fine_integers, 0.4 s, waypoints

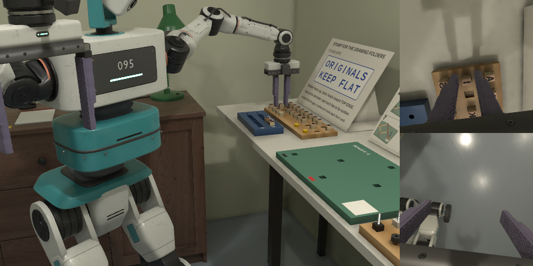R 417 -344 287, 0 0 -100, 0 -100 0, 128. L 84 782 36, 0 0 -100, 55 84 0, 30. Base. Camera 1031 -629 500, -67 67 -33, 71 70 -3
41675,-34432,28747,-31416,-5,1,12800,8353,78156,3579,8981,30096,15,2975,0,0,0

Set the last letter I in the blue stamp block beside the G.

41753,-34441,28741,-31416,-3,1,12800,8368,78174,3576,8981,30097,28,0,-2,-8,1
